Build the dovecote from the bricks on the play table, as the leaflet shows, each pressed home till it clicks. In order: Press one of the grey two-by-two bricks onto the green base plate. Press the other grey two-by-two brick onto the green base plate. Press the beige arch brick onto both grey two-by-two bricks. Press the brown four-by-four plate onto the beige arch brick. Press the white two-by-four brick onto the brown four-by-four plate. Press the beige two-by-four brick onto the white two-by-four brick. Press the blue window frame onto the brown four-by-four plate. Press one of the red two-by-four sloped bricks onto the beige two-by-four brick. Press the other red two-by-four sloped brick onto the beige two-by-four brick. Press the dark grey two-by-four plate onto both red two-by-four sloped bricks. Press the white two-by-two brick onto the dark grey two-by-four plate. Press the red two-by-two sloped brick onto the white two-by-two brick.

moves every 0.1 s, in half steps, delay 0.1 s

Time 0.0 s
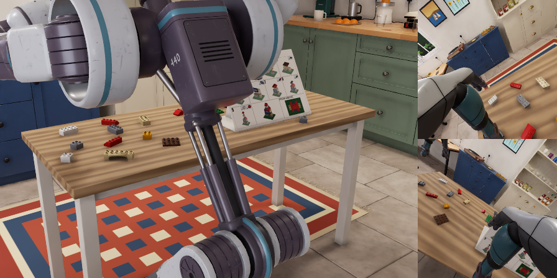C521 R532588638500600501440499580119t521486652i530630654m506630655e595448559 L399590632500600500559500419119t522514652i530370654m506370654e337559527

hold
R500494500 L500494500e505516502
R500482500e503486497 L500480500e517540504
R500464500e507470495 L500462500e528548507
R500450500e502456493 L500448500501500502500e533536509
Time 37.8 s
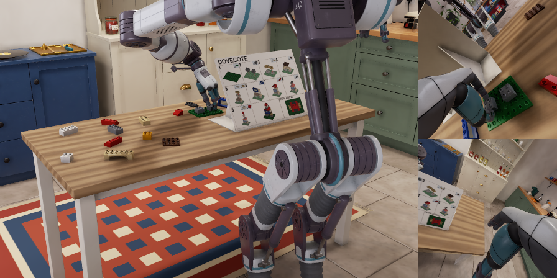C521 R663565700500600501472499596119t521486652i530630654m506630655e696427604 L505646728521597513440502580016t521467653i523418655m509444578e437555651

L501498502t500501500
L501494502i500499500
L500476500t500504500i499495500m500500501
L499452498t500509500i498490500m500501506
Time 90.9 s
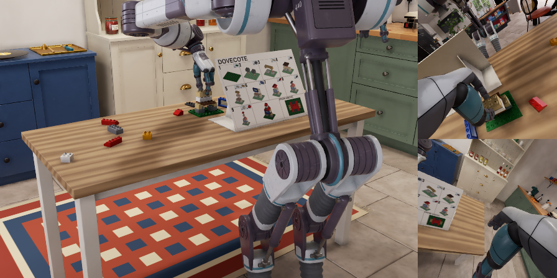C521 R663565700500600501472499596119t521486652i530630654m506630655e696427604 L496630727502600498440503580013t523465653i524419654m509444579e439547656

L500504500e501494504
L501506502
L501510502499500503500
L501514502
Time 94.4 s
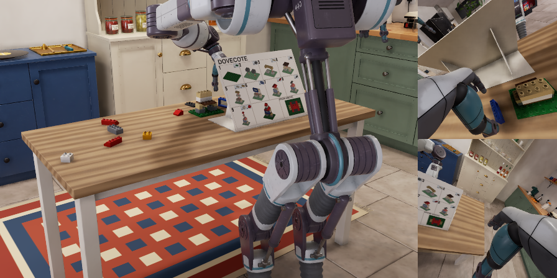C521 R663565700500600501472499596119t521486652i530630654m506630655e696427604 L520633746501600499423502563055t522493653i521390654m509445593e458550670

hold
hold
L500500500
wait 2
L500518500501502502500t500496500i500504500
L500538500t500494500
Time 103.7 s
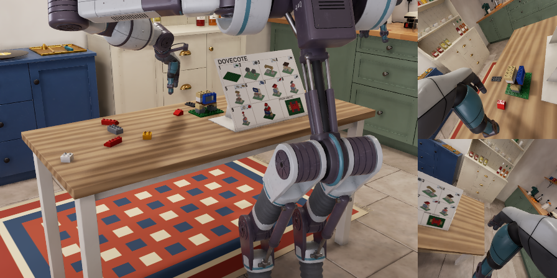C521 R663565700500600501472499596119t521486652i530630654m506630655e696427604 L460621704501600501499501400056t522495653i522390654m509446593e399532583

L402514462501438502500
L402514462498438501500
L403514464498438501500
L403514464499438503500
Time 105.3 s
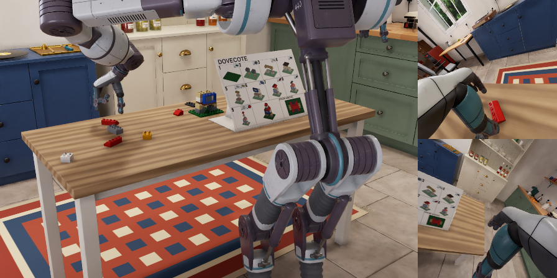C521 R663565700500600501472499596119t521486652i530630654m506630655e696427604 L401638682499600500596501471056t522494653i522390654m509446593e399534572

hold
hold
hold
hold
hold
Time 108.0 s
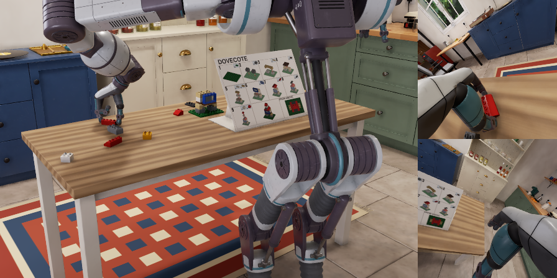C521 R663565700500600501472499596119t521486652i530630654m506630655e696427604 L401648682499600501595501469039t521483653i521403655m509445593e400538575

Lt502467493i504531493
Lt502469494m500500496
Lt502467493i504532493m500500496
L500502500i505532493m500500496
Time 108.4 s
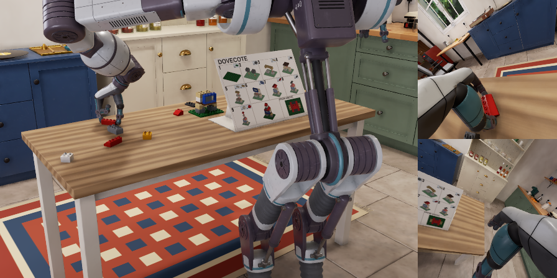C521 R663565700500600501472499596119t521486652i530630654m506630655e696427604 L401648682499600501595501469036t521481653i521404654m509446588e400538575

Lt503467493m500500496
L500500500
L500486500m500500496
L500466500
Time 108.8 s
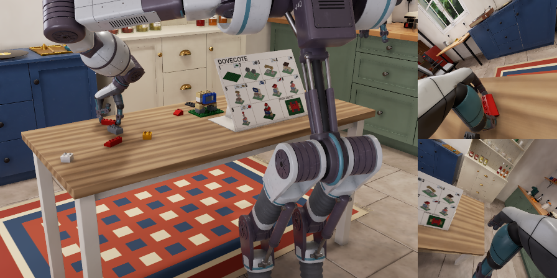C521 R663565700500600501472499596119t521486652i530630654m506630655e696427604 L401648681499600500595501469036t521481653i522404654m509446583e399538574

L510448505500512500500m500499497
L525440510500530500500
L541450517500546500500
L548468520500556500500m500499499e498478477
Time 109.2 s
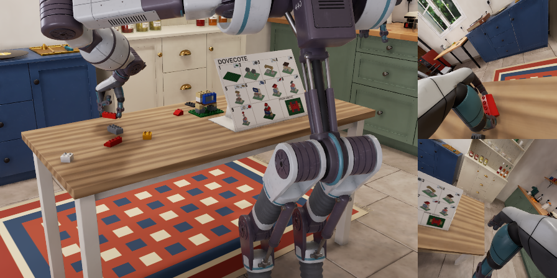C521 R663565700500600501472499596119t521486652i530630654m506630655e696427604 L404638683499600501590501457036t521481653i522404654m509445580e399534569

L553482523500562500500
L554486525500564500500
L553488523499562498500
L556488524501562497500
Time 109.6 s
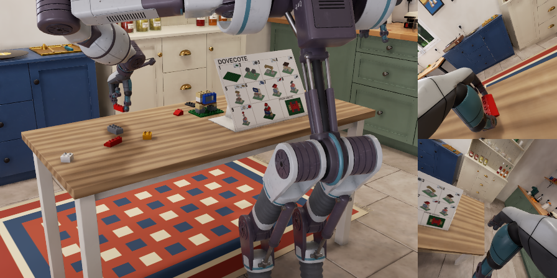C521 R663565700500600501472499596119t521486652i530630654m506630655e696427604 L415634687498600500564501423037t521481653i522404654m509444579e399532566

L556486524501564497500
L556488524501564497500
L554486525501564497500
L554488525499562498500e498490518
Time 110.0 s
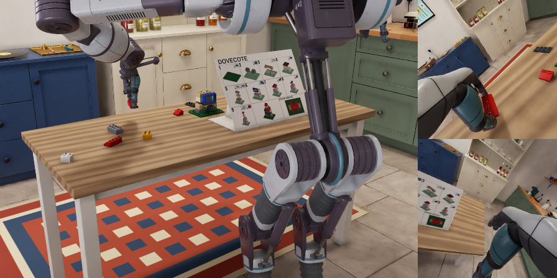C521 R663565700500600501472499596119t521486652i530630654m506630655e696427604 L426631692499600501526501403037t521481653i522404654m509444579e399531566

L556486524499562498500e498490524
L556486524501564497500e499492532
L553488523501562497500e500490539
L554488525499562498500e500494545
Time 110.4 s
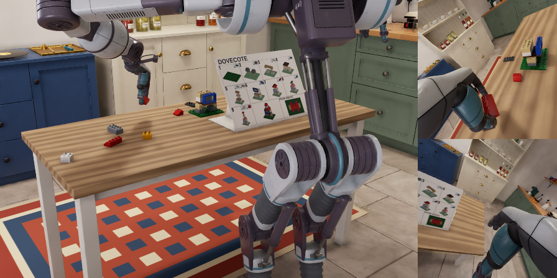C521 R663565700500600501472499596119t521486652i530630654m506630655e696427604 L437629697499600501482501402037t521481653i522404654m509444579e398529572

L554486525499562498500
L554486525499562498500
L554488525499562498500
L557486526499562498500
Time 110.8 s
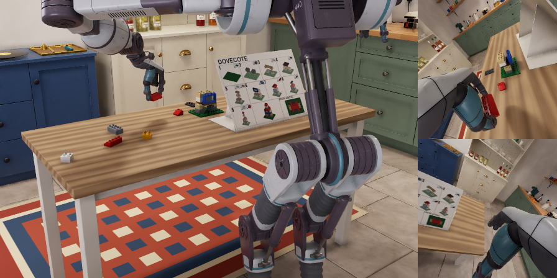C521 R663565700500600501472499596119t521486652i530630654m506630655e696427604 L448626701500600502443501418037t521481653i522404654m509444579e399530582

L558488523497564499500
L556486524497564499500e515512580
L556486524497562499500
L557486526499562498500
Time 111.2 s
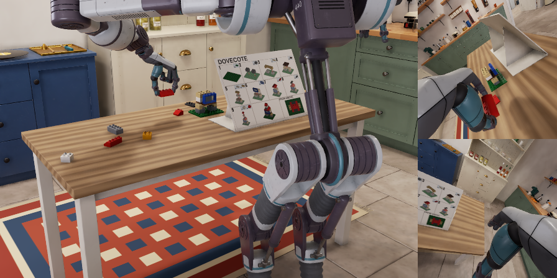C521 R663565700500600501472499596119t521486652i530630654m506630655e696427604 L459623706500600501413501451037t521481653i522404654m509444579e402532597

L556488524499562498500
L556488524498564501500e531508593
L556486524498562501500
L557486526498562501500
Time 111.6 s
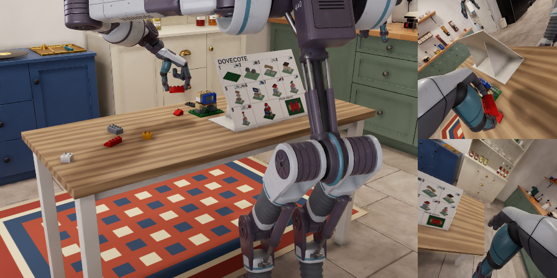C521 R663565700500600501472499596119t521486652i530630654m506630655e695427604 L470620710501600501400501492037t521481653i522404654m509444579e407535614

L554486525498562501500
L556488524498564501500e551502596
L556486524498562501500e555496595
L557486526499562503500e559494593
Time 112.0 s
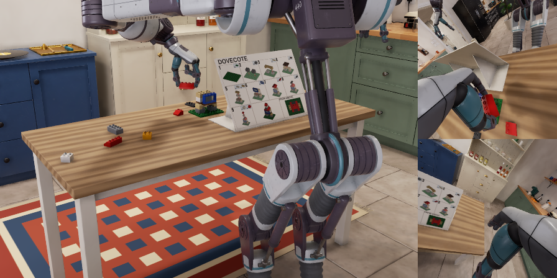C521 R662565700500600501472499596119t521486652i530630654m506630655e696427604 L481618715502600500407502536037t521481653i522404654m509444579e417536633

L555488522499560503500e560498586
L553488521501558502500e560496580
L544498520500552500500t504467493e558500570
L533524515498540501500e551510556
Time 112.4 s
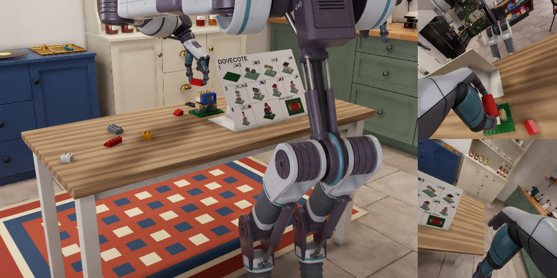C521 R663565700500600501472499596119t521486652i530630654m506630655e696427604 L492615720501600500429501570037t521481653i522404654m509444579e428536648

L522540509499526503500
L510542505
L501530502
hold
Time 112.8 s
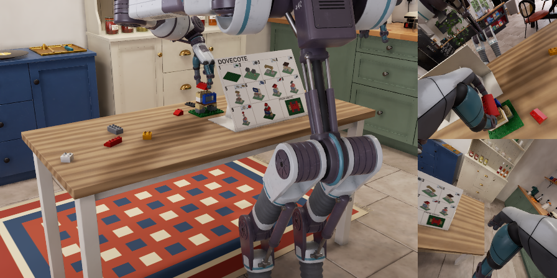C521 R663565701500600501472499596119t521486652i530630654m506630655e696427604 L496622722501600499441501581037t522481653i522404654m509444579e433539653

hold
hold
hold
hold
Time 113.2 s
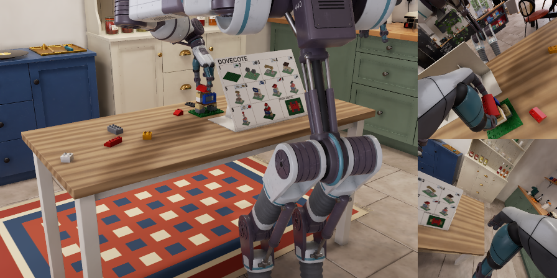C521 R663565700500600501472499596119t521486652i530630654m506630655e696427604 L496623721500600499441501581037t522481653i522404654m509444579e433539653

hold
L500500500
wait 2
L500506500
L500512500
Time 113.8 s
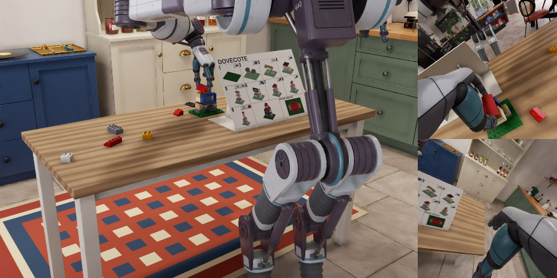C521 R663565700500600501472499596119t521486652i530630654m506630655e696427604 L496623722500600499441501580037t522481653i522404654m509444579e433540653

L500514500502500499500
L498510501
L498506501
hold
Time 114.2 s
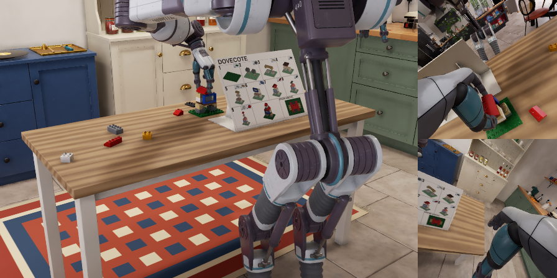C521 R663565700500600501472499596119t521486652i530630654m506630655e696427604 L496625722501600500441501580037t522481653i522404654m509444579e433541653

hold
L500504500
hold
hold
L501508502
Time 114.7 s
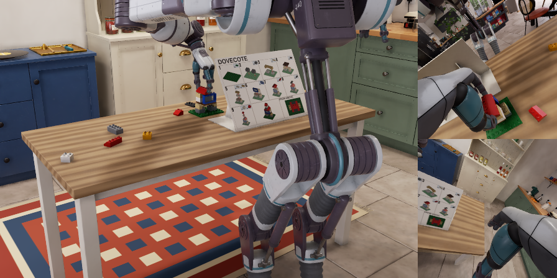C521 R663565700500600501472499596119t521486652i530630654m506630655e696427604 L496625722501600500441500580037t522481653i522404654m509444579e433541653

L501512502
L500516500
L500520500
L500524500e503504503
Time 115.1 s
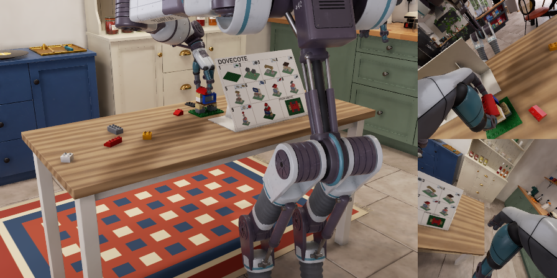C521 R663565700500600501472499596119t521486652i530630654m506630655e696427604 L496626722501600500441500581037t522481653i522404654m509444579e434542653

L500524500
L500528500
L500532500
hold
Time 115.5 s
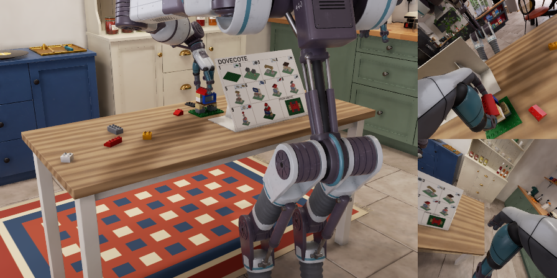C521 R663565700500600501472499596119t521486652i530630654m506630655e696427604 L496626722501600500441500581037t522481653i522404654m509444579e434541653

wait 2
L501524502t501483498i502517498
L501516502t500501500i500501500
L501510502i500499500
L499502503
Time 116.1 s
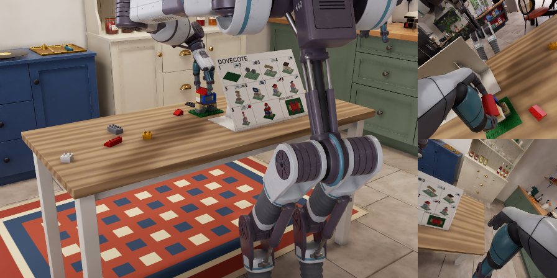C521 R663565700500600501472499596119t521486652i530630654m506630655e696427604 L496628722501600500441500581040t522484653i522403654m509444579e434542653

L499492503t500499500i500499500
L500488500t500501500
L501474497t500504500i500496500m500500501
L499456496500498500500t499508500i500491500m500501506e490474495
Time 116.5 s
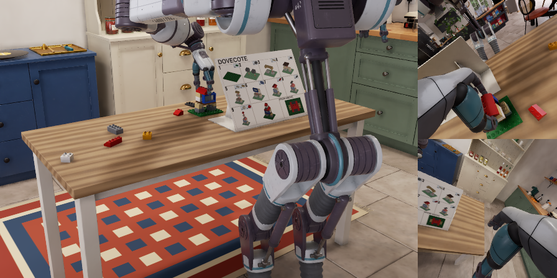C521 R663565700500600501472499596119t521486652i530630654m506630655e696427604 L496625722501600500441500580042t523485653i522401654m509444579e433541653

L489432487500492500500t499510500i500489500m500502509e473462480
L474424471498482501500t499507500m500502509e454460457
L450450440497466499500m500500507e425476415
L429490413499450498500m500499505e407494379
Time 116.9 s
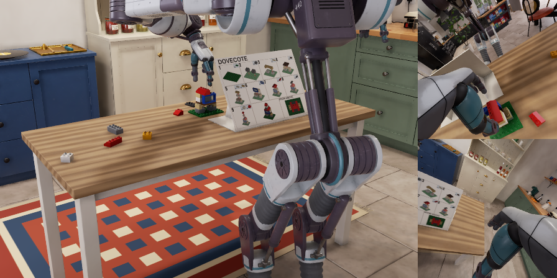C521 R663565701500600501472499596119t521486652i530630654m506630655e696427604 L493613718500600500434500575055t522494653i522390654m509446589e425534644

L413516398499440498500e401500349
L413520398499438498500e410496340
L414522398499438498500t500499500e423494335
L417520399499440498500e437492332
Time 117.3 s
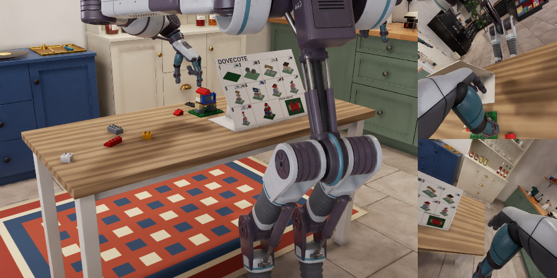C521 R662565700500600501472499596119t521486652i530630654m506630655e696427604 L476615699500600500410500543057t521495653i522390654m509445593e406533613

L415520399499440498500e450488328
L414520398499440498500e464482330
L414520398499440498500
L415520399500440500500
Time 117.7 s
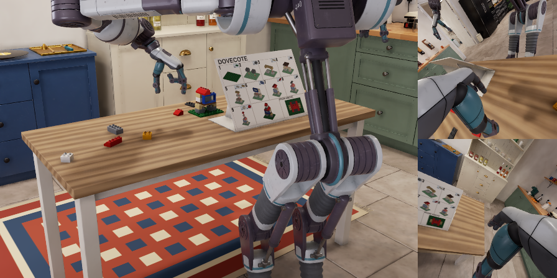C521 R663565700500600501472499596119t521486652i530630654m506630655e696427604 L460619678501600500400501502056t521494653i522390654m509445593e399529578

L415518399500440500500
L417520399500440500500
L417518399500442500500
L417518399500442500500
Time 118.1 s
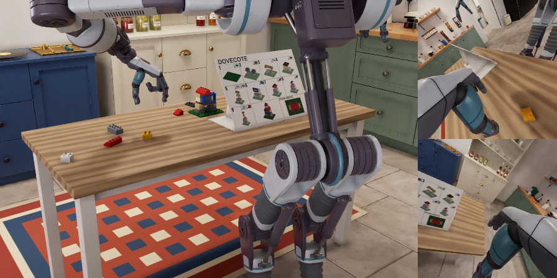C521 R663565700500600501472499596119t521486652i530630654m506630655e696427604 L441623655501600500410501456056t521494653i522390654m509445593e400523546

L415518399500440500500
L416520401500440500500e542462378
L422520406500444500500e543468394
L432524415500450500500e541472410
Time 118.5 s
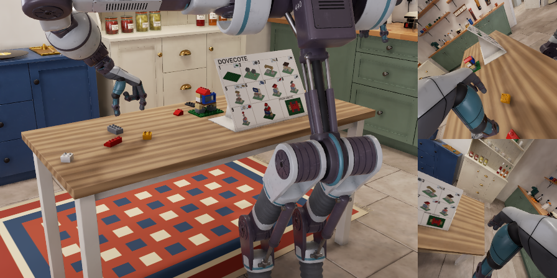C521 R663565700500600501472499596119t521486652i530630654m506630655e696427604 L426626638501600500432501427056t521494653i522390654m509445593e409515521

L451540437500464500500
L470550464501478502500
L486550486
L494538496
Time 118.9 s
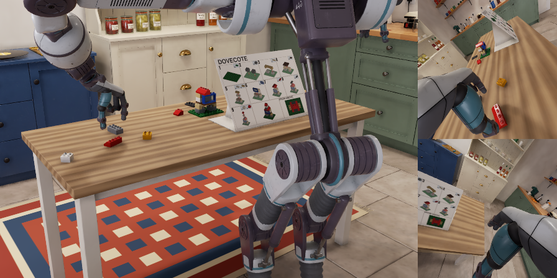C521 R663565700500600501472499596119t521486652i530630654m506630655e696427604 L417634627501600501451501413056t521494653i522390654m509445593e411514515

L498520501
hold
hold
hold
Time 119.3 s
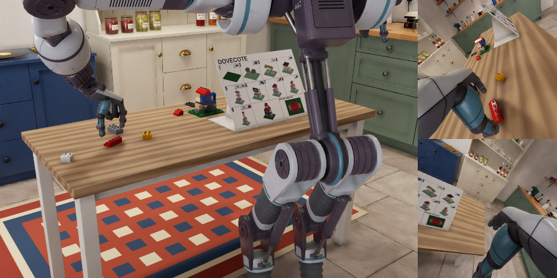C521 R663565700500600501472499596119t521486652i530630654m506630655e696427604 L416638626501600501451501413056t521494653i522390654m509445593e411515517

hold
hold
hold
hold
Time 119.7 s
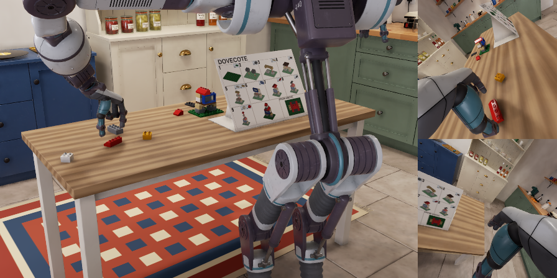C521 R663565700500600501472499596119t521486652i530630654m506630655e696427604 L417638626500600501451501413056t521494653i522390654m509445593e411515517

L500512500t500498500i499504500
L499526503500502500500t500499500i499502500
L499540503t500491500i500510500m500500499
L496544501500502500500t500498500i500503500m500501500
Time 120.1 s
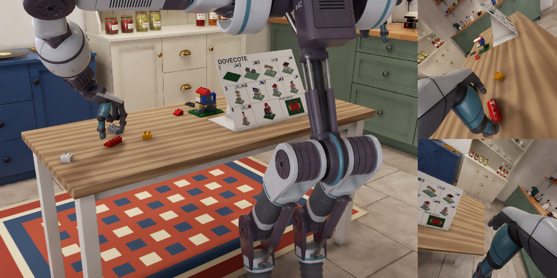C521 R663565700500600501472499596119t521486652i530630654m506630655e696427604 L417642627501600501450501414051t521491653i521394654m509445592e409516519

L497538499t500498500i500503500
L500524500i500498500m500500501
L500512500
hold
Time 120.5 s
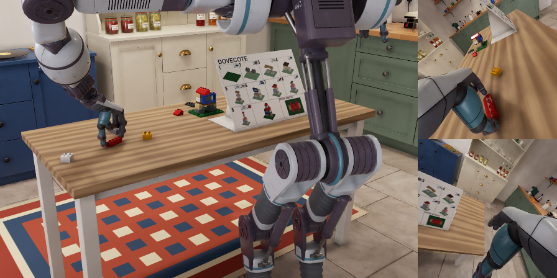C521 R663565700500600501472499596119t521486652i530630654m506630655e696427604 L416648627501600501449501414048t521489653i521396654m509446593e408518523

hold
hold
Lt500496500i500504500
L500502500t500495500i500506500
L500504500t500495500i500506500
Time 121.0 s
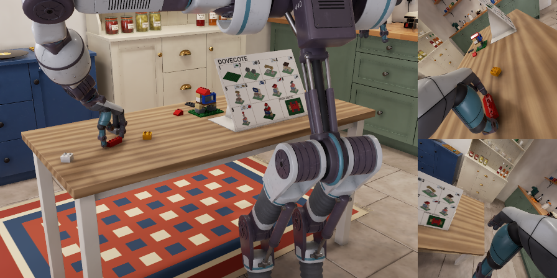C521 R663565700500600501472499596119t521486652i530630654m506630655e696427604 L416648627501600501449501414044t522486653i521399654m509446593e408518523

Lt500495500i500505500
L500500500t500496500i500505500
L500494500t499500500i500501500
L500478500t501489499i502511499m500500498
